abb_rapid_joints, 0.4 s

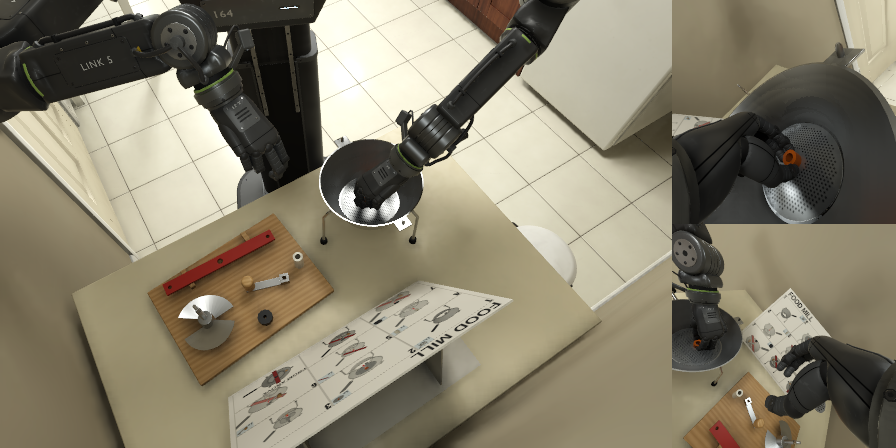R joints 86 36 -78 127 64 -78 54, 432 -9 304, 0 0 -100, 80 61 0, 34, tips 13 16 104, 20 62 105, 5 62 105, -8 34 56, -18 33 50. L joints 82 64 -116 117 91 -27 -27, 392 168 90, -4 -4 -100, -32 95 -2, 12, tips 13 -25 105, 20 -51 106, 5 -48 105, -8 -36 47, -19 -36 43. Torso joints 802. Base. Camera 849 50 857, -47 5 -88, 13 99 -1
T_ROB_R: MoveAbsJ [86.2,35.5,-77.9,126.7,63.6,-77.8,54.3], vmax, fine, tool0;
T_ROB_R: g_MoveTo 34.1;
T_ROB_R: Set_thumb [12.9,15.8,104.2];
T_ROB_R: Set_index [19.6,62.5,105.3];
T_ROB_R: Set_middle [5.2,62.4,105.3];
T_ROB_R: Set_ring [-8.4,33.7,55.7];
T_ROB_R: Set_little [-18.1,32.6,50.2];
T_ROB_L: MoveAbsJ [82.2,63.8,-116.5,117.5,91.3,-26.9,-27.3], vmax, fine, tool0;
T_ROB_L: g_MoveTo 11.9;
T_ROB_L: Set_thumb [12.8,-25.2,104.5];
T_ROB_L: Set_index [19.7,-51.3,105.8];
T_ROB_L: Set_middle [4.8,-48.0,105.4];
T_ROB_L: Set_ring [-8.2,-35.6,47.3];
T_ROB_L: Set_little [-18.6,-35.5,43.0];
Set_torso [802.1];
Set_base [0.0,0.0,0.0];

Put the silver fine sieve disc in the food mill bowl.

T_ROB_R: MoveAbsJ [90.2,40.4,-91.8,124.2,54.6,-73.2,68.8], vmax, fine, tool0;
T_ROB_R: g_MoveTo 16.2;
T_ROB_R: Set_thumb [13.0,30.5,102.2];
T_ROB_R: Set_index [19.6,53.6,104.3];
T_ROB_R: Set_middle [5.2,53.5,103.3];
T_ROB_R: Set_ring [-8.4,33.7,53.7];
T_ROB_R: Set_little [-18.1,32.6,49.2];
T_ROB_L: MoveAbsJ [83.9,65.0,-116.0,119.2,91.2,-28.5,-25.7], vmax, fine, tool0;
T_ROB_L: g_MoveTo 17.6;
T_ROB_L: Set_thumb [12.6,-22.7,104.6];
T_ROB_L: Set_index [19.7,-53.7,106.0];
T_ROB_L: Set_middle [4.8,-51.3,105.6];
T_ROB_L: Set_ring [-8.3,-34.8,48.0];
T_ROB_L: Set_little [-18.4,-35.6,43.1];
Set_base [0.1,0.0,0.0];
